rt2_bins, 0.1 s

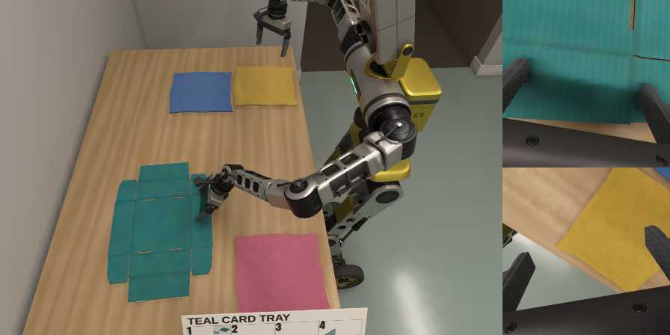R 321 -368 283, 12 12 -99, 70 -71 0, 110. L 611 149 18, 57 -4 -82, -8 -100 0, 110. Base. Camera 484 864 1128, -4 -61 -79, -100 7 0

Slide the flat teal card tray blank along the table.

0 128 128 128 128 128 128 0 123 116 128 128 130 130 0 128 128 128
